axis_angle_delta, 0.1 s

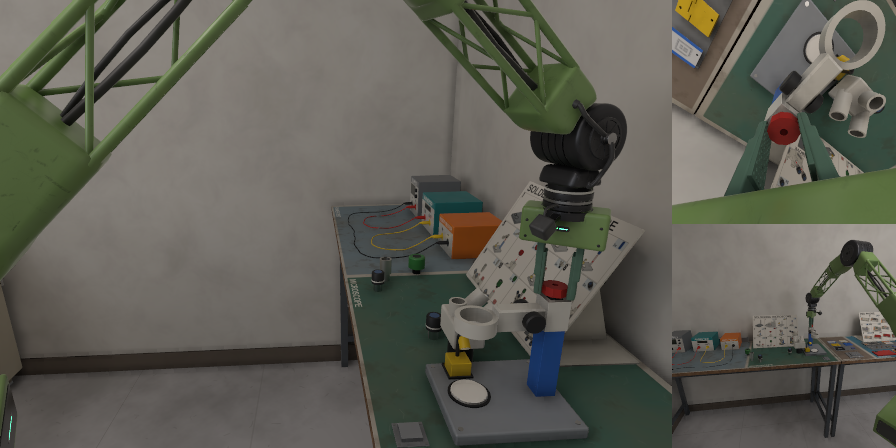R 913 -192 193, 1 0 -100, -44 90 0, 34. Base. Camera 307 -531 498, 51 81 -29, 84 -54 -2

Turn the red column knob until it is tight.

position: -0.1 0.0 0.0; rotation: 0.00 0.00 -1.00 4.9; gripper: 2.2
